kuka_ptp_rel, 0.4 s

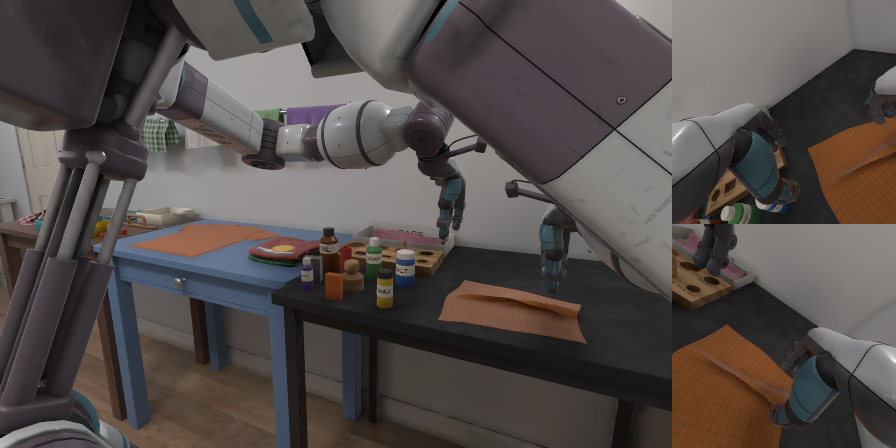R joints 25 49 -7 122 36 -74 24, 609 -359 861, 1 -1 -100, 100 8 0, 64, tips 21 16 153, 30 100 155, 6 100 154. L joints 93 16 -86 113 34 -100 94, 616 -145 938, 1 0 -100, -100 -7 -1, 64, tips 21 -16 153, 30 -100 154, 6 -100 155. Torso joints 481. Base. Camera -199 -388 1120, 81 55 -21, 56 -83 -1

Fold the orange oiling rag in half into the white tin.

R: PTP_REL {A1 -0.19, A2 1.01, A3 0.54, A4 -1.37, A5 2.40, A6 1.58, A7 -2.61}
R: GRIP(64.2)
L: PTP_REL {A1 -2.81, A2 -3.75, A3 -2.75, A4 -2.47, A5 -3.23, A6 -0.50, A7 3.34}
